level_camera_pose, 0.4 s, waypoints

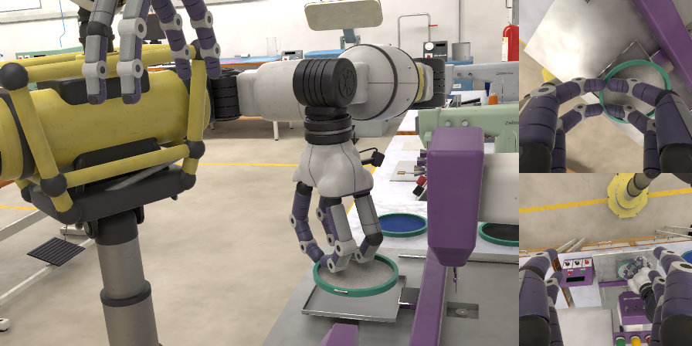R -162 97 928, 0 100 0, 42 0 91, 202, tips 29 -117 235, 29 116 235, -29 116 235, -29 -116 235. L 104 477 1024, 1 100 1, 44 1 -90, 2, tips 29 15 210, 29 -13 209, -29 -17 211, -29 14 210. Camera 599, -2 27 96, 100 9 0
R459524482500600500542500591202t500500500i500500500m500500500r500500500 L526619506501600501544501410002t500500500i500500500m500500500r500500500

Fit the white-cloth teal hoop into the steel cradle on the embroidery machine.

L526620506501600499544499410000t500499500i500502499m500510493r500494497
